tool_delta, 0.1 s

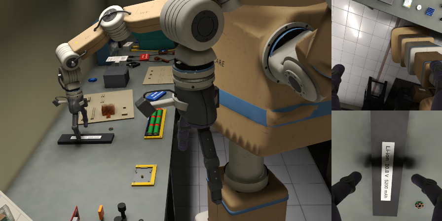R -375 683 1202, 0 100 0, 8 0 100, 76, tips 0 -47 146, 0 46 147. L 25 354 480, 0 100 0, -29 0 96, 126, tips 0 75 146, 0 -74 147. Base. Camera 730, -4 46 89, 100 8 0

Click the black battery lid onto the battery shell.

R496500507500500500494t500504500i500495500 L500500500500500500500 B500500500
